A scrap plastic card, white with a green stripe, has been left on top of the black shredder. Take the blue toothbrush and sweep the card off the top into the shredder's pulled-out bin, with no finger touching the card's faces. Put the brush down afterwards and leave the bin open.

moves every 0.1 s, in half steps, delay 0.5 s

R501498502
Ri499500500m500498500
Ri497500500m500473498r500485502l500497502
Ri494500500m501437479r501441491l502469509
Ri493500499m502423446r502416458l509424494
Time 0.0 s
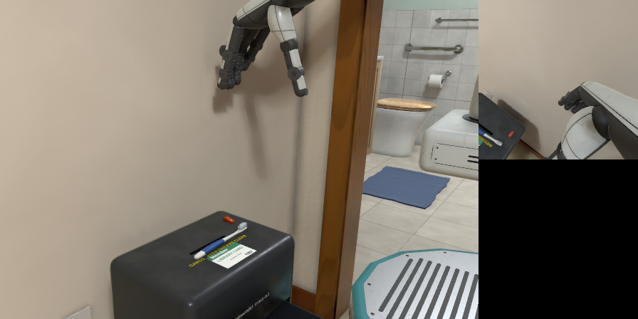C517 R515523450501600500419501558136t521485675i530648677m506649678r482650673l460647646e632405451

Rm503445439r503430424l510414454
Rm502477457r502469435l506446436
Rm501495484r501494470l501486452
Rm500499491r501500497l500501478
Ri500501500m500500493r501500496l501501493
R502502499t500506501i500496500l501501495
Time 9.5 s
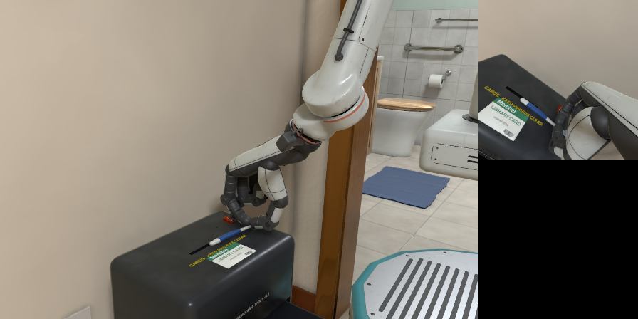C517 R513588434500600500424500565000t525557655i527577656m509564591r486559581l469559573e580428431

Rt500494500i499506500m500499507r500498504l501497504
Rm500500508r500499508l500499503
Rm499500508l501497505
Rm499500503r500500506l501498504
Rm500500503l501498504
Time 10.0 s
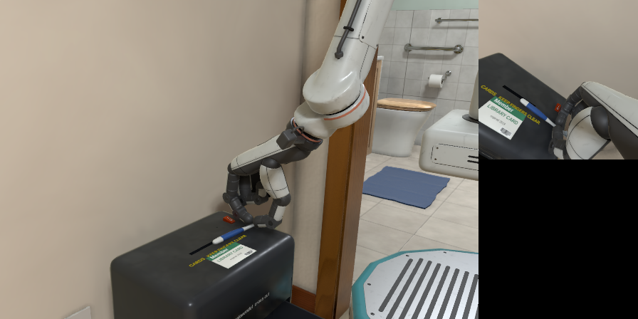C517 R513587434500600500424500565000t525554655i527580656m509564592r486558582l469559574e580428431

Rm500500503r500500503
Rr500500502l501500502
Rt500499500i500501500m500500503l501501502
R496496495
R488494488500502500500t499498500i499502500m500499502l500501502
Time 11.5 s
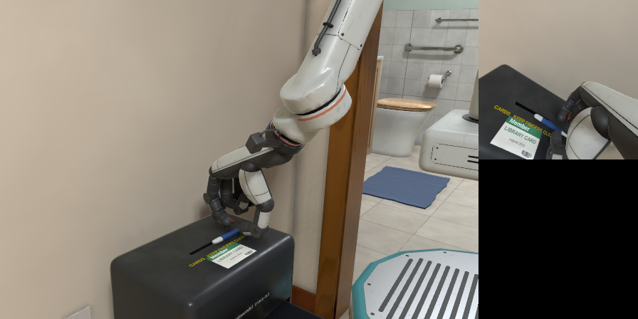C517 R504587426500600500429500571011t524543655i525590657m509562606r486557594l470556585e577433426

Rt500503500i500499501
Rt500505500i500497501
hold
Rt500503500i500496501
Rt500502500i500496501
Rt500502500i500496501
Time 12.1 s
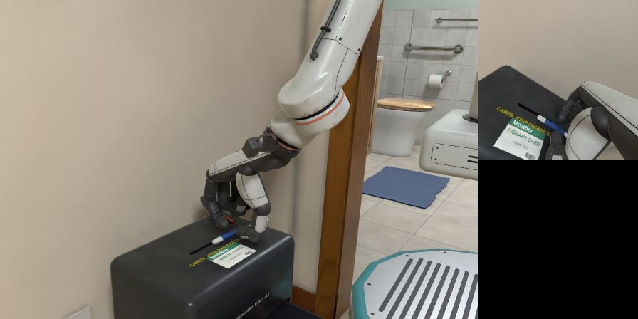C517 R504588425499600500429499571011t524543654i525590655m509561606r486557594l470556585e577433426

Rt500503500i500496501
Rt500503500i500496501
Rt500503500i500496501
Rt500503500i500496501
Rt500503500i500496501
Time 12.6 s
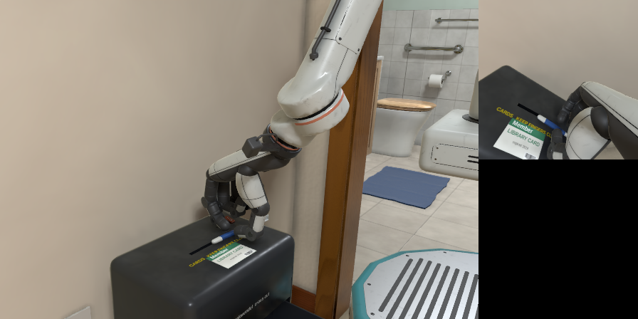C517 R503588425499600500430499571003t524548654i525585656m509561605r486557594l470556585e577433426

R504504500t500500499i500499500
Rt501502498i501498499m500501498r500501498l500500498
Rm500500496r500501497l500500496
Rt500504499i500497499m500500496r500500496
Rm500500496r500501497l501501497
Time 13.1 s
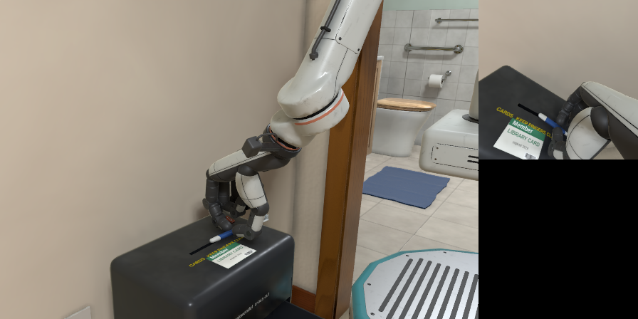C517 R503588425499600500430499571000t524552655i526579656m509561605r486557594l470556585e577433426

Rr500501498
Rr500501498
R503496501t501503499m500500499l500500499
R503488501
R503478501
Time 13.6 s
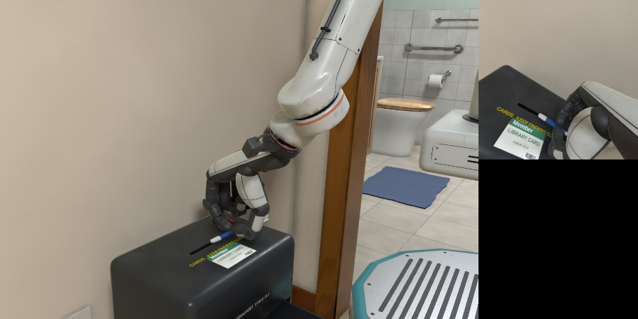C517 R503588425499600500430500571000t524552654i526579655m509562601r486557589l470556581e577433426

R503470501500502500500
R503460501500508504500
R503454501498516510500
R499452498498524514500
R493456499499530516500
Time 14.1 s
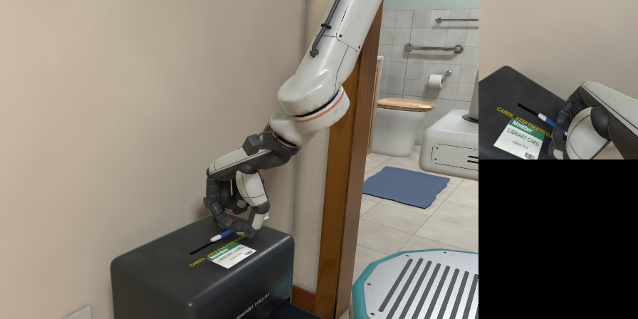C517 R504586425500600500429500571000t525553654i526579656m509562599r486558588l470557579e577433426

R485468496497530517500
R477480493498532519500
R472490493498532519500
R471496492498532519500
R471500492499532521500
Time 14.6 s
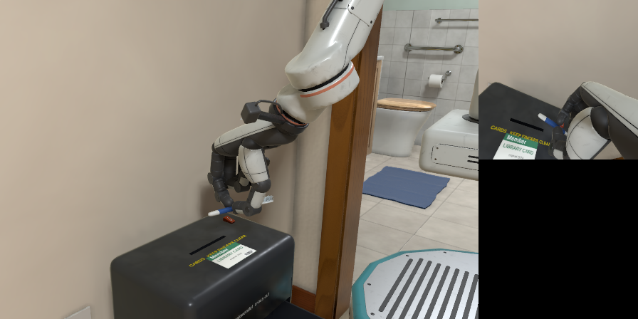C517 R503574425489599500443494582000t525553654i526578656m509562599r486558588l470557579e584427427

R471502492499532521500
R471500492498532519500
R471500492498532519500
R470500492498532519500
R469500491498530519500
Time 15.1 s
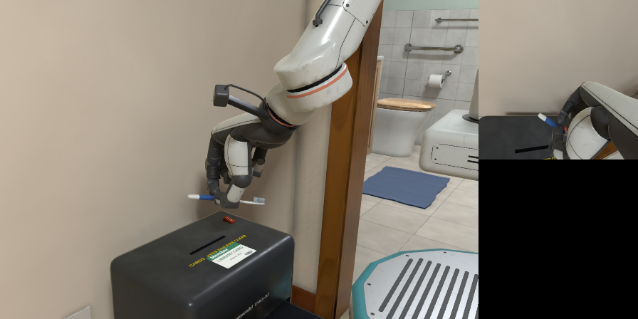C517 R495571423474596503469489594000t525553654i526578656m509562599r486558588l470557579e582430423

R466500490499530521500
R466500490498528519500
R466502490497524517500
R467500492498522514500
R473500495498516510500
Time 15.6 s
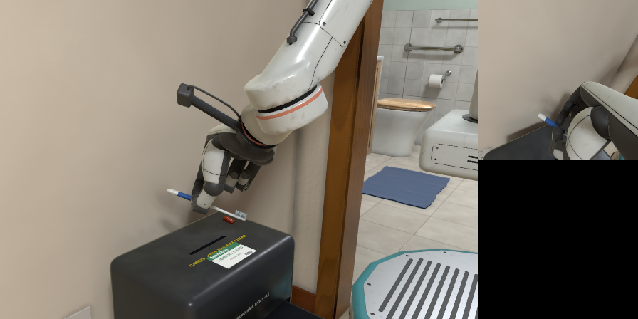C517 R485571421458590513504488599000t525553654i526578656m509562599r486558588l470557579e574442415

R480498496499508507500
R490498498500504504500
hold
hold
R507506501
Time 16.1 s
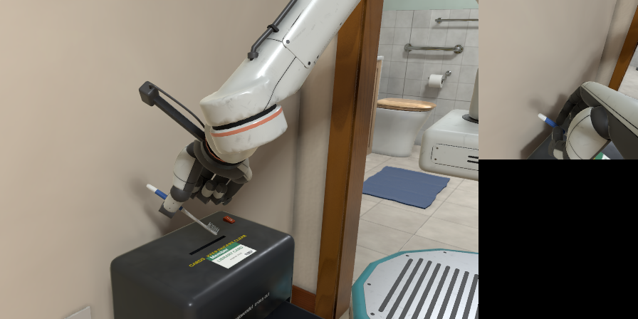C517 R476572419450583522528492596000t525553654i526578656m509562599r486558588l470557579e568453412

R512514501
R513522500
R509524500
R505524502
R504522500
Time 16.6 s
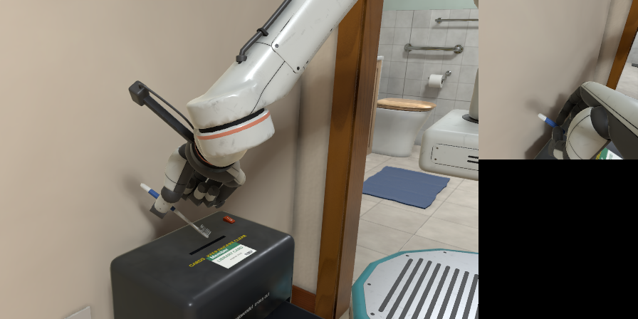C517 R475572419448582523530492595000t525553654i526578656m509562599r486558588l470557579e568455411

R508514494t500503499i501496498m500500499
R516508488t500503499r500500499l500500499
R523502482t500504499i501495498m500500498r499500498
R527500478t500505498m500500498r499501498l500501498
R531498476t500506498i501494497m500500497r500501498
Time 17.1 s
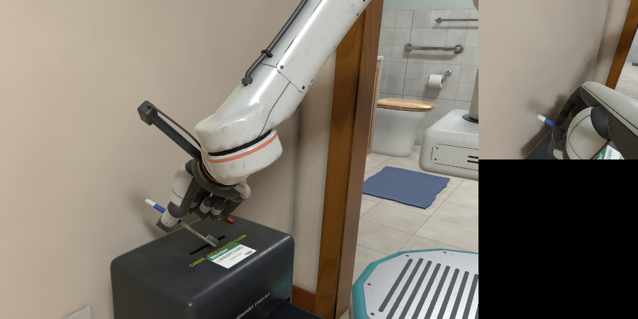C517 R477578419448582523530492595000t525553654i526578656m509562599r486558588l470557579e567458410

R531498476i501493496r500501498l501501498
R527498478t500507497i501492496m500501498r500501498
R527498478t500508497m500501498r500501498l501500498
R528498480i502491495m500501498r500501498l500500498
R527492478
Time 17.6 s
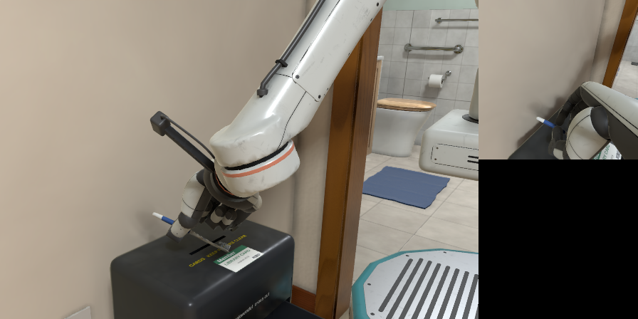C517 R482580414448582523530492595000t525554654i526578656m509562597r486559586l469557578e568458407

R521476483t501509495i502490494m500500498r499501498l500501498
R512460492
R507460497t501510495i502489493m500501497r500501498
R504472498
R503486501
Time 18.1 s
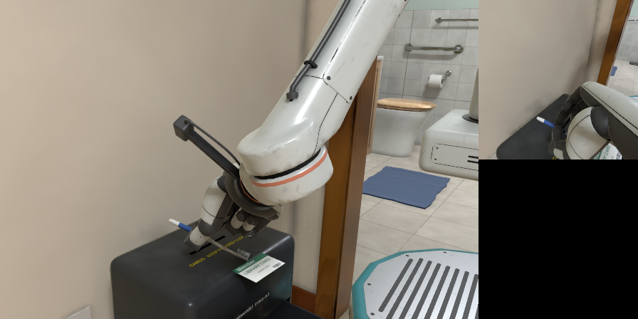C517 R490580408448582523530492595000t525554655i526578657m509563593r486560583l469558575e572456404

hold
Rm500500499r499501498l500501499
hold
hold
hold
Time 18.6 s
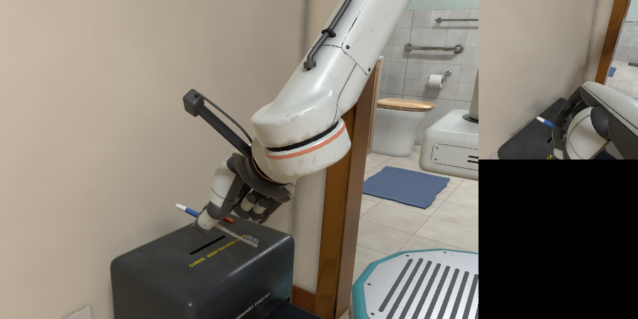C517 R492572406448582523530492595000t525554655i526578656m509564590r486561581l469559573e576450404

R495498503498500496500
R486498507497500493500
R477500513492500488500
R470502517489500481500
R468508517486502476500
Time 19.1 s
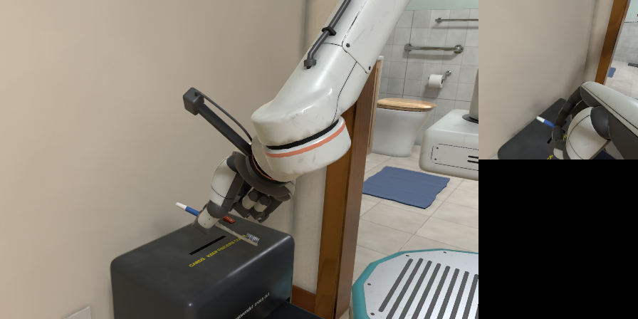C517 R492572406448582523530492595000t525554655i526578656m509564589r485561579l468560572e576450404

R471518514484502472500
R481526511483500470500
R486530509484500472500
R492532506487500477500
R495532504491500482500
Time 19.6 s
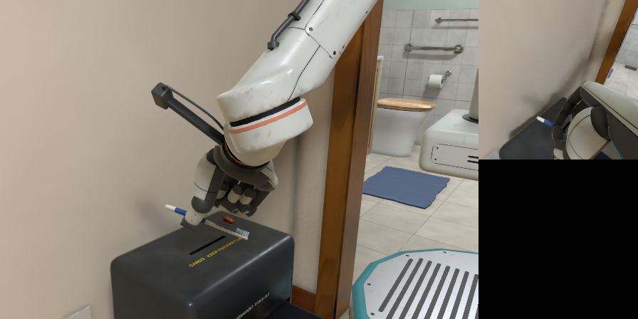C517 R487573408459589518530495595000t525554655i526578656m509564589r485561579l468560572e573451407

R498528501495500489500
R501524502
R503518501
R502514499
hold
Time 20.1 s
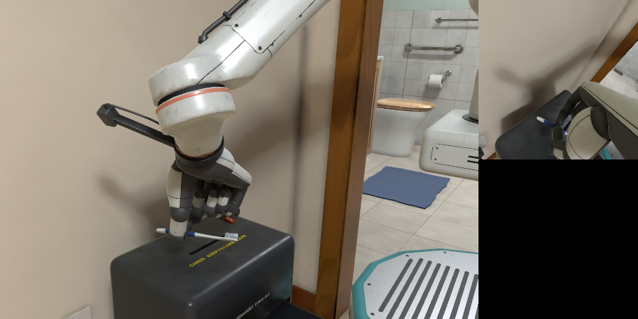C517 R484582410485599505530499595000t525554655i526578656m509564589r485561579l468560572e563461413

hold
Rt500508497i502491496
Rt500503499i501497499
Rt500499500i500501500
Rt500498500
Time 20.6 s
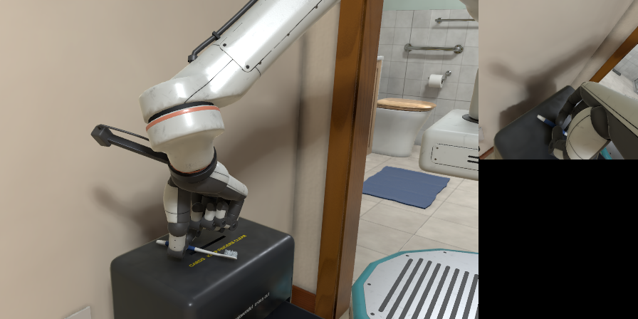C517 R484587410487599505530500595000t525554654i526578656m509564589r485561579l468560572e562464413

Rt500497500i499502500
Rt500497500i499503500
R501498502t500494500i499507500m500499503r500499502l500499502
Rt500494500i499508500m500499508r500500505l501497506
Rm500499508r500499506l501498505
Rm499500509r501495507l501498507
Ri500501500m499499508r500497507l500500504
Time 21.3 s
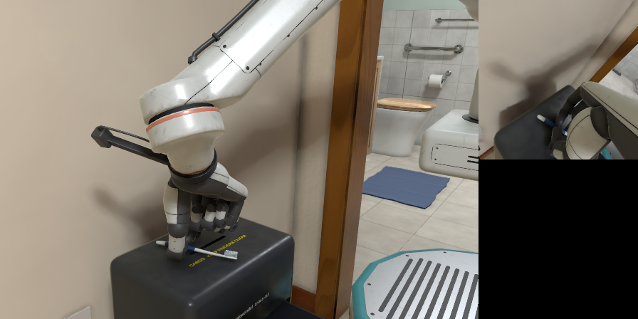C517 R484588410487599504530500595000t525551654i526579656m509564589r485561579l468560572e562465413

Rm500500503r500498506l500500504
R502496499m500500503r500501504l501500502
R502490499m500500503r500500503l501500502
R503482501t500497500i500502500m500500503l501499501
R501468502t499492500i499508500m500500502l501499501
